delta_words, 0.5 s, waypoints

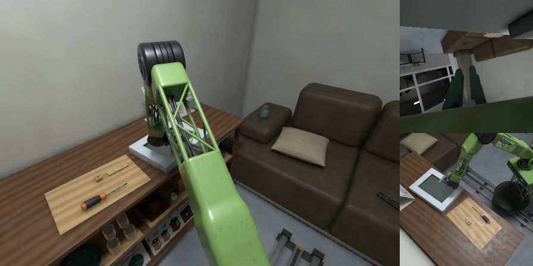R 4 661 818, 91 42 4, -4 0 100, 14. Camera 738, 0 56 83, 100 0 0

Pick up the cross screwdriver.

R left 107 near 28 ccw 8
